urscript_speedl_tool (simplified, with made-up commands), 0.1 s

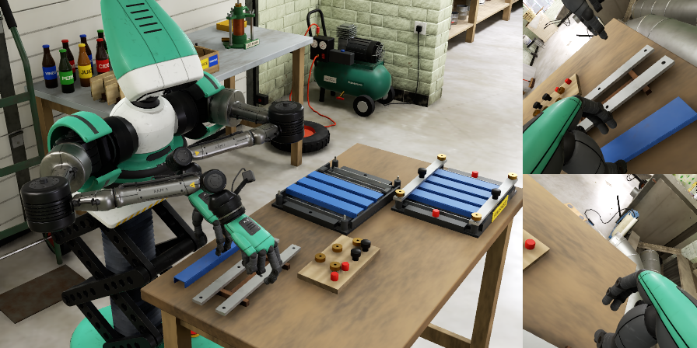R -7 833 1177, 1 100 1, 82 0 -57, 34, tips 15 22 124, 23 72 126, 6 71 125, -10 40 66, -22 39 60. L -125 889 1372, 0 100 0, -80 1 60, 44, tips 14 -17 124, 24 -76 126, 6 -76 126, -10 -40 66, -21 -39 60. Base. Camera 940, 0 45 89, 100 0 0

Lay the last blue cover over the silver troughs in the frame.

right: speedl(in_tool([0.000, 0.000, 0.000, 0.00, 0.00, 0.00]), a=5)
right: rq_move(163)
right: set_thumb([0.000, 0.000, 0.000])
right: set_index([0.000, 0.000, 0.000])
right: set_middle([0.000, 0.000, 0.000])
right: set_ring([0.000, 0.000, 0.000])
right: set_little([0.000, 0.000, 0.000])
left: speedl(in_tool([0.001, -0.008, 0.039, -0.08, 0.01, -0.09]), a=5)
left: rq_move(137)
left: set_thumb([0.000, 0.000, 0.000])
left: set_index([0.000, 0.000, 0.000])
left: set_middle([0.000, 0.000, 0.000])
left: set_ring([0.000, 0.000, 0.000])
left: set_little([0.000, 0.000, 0.000])
set_base([0.000, 0.000, 0.00])
